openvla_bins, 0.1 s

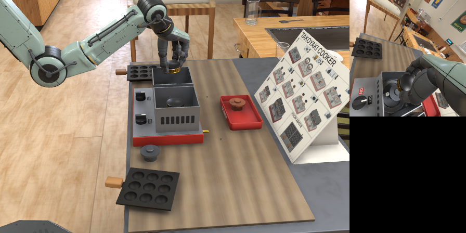R -10 -178 1305, 1 84 54, 56 -45 70, 48, tips 19 22 149, 32 89 150, 8 89 150, -13 51 67. Camera 719, 0 -85 -53

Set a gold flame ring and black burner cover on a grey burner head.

128 129 128 128 128 128 75 128 128 128 128 128 128 128 128 128 128 128 128
